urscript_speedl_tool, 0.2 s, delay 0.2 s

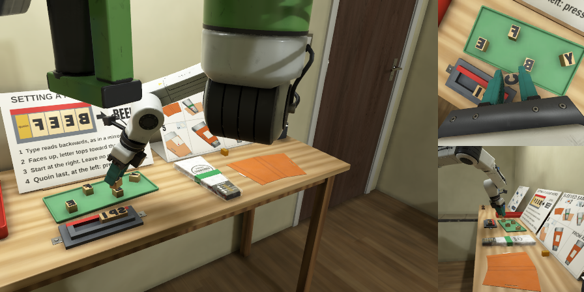R -262 447 789, -46 88 14, 28 0 96, 29. Base. Camera 539, 2 39 92, 100 -6 0

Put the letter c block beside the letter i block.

speedl(in_tool([0.034, -0.172, 0.045, 0.61, 0.03, -1.17]), a=5)
rq_move(201)
set_base([0.000, 0.000, 0.00])
